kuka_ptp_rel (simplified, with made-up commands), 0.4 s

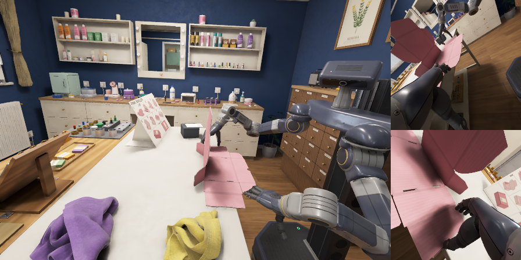R joints 49 70 -57 90 68 -83 -2, 557 -227 817, 0 0 -100, 87 50 0, 85, tips 15 -3 124, 21 96 125, 4 97 125, -12 96 122, -27 96 106. L joints 77 56 -55 94 101 -100 -57, 410 300 790, 7 -21 -97, -32 92 -23, 96, tips 15 37 106, 21 -129 107, 4 -131 108, -12 -131 105, -31 -124 85. Torso joints 360. Base. Camera 667 796 1251, 0 -95 -32, -100 -1 5

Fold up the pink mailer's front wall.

R: PTP_REL {A1 -1.64, A2 1.62, A3 1.63, A4 0.39, A5 7.28, A6 -3.16, A7 -8.23}
R: GRIP(51.5)
R: SET_thumb({thumb_x -0.2, thumb_y 17.1, thumb_z 0.2})
R: SET_index({index_x 0.0, index_y -21.2, index_z 0.1})
R: SET_middle({middle_x 0.0, middle_y -20.0, middle_z -0.3})
R: SET_ring({ring_x 0.0, ring_y -16.5, ring_z 0.4})
R: SET_little({little_x 0.6, little_y -19.1, little_z 2.6})
L: PTP_REL {A1 18.10, A2 -9.08, A3 -7.85, A4 10.38, A5 3.85, A6 -4.97, A7 -6.35}
SET_torso({t1 0.9})
SET_base({forward 0.1, left 0.1, turn_left 0.05})
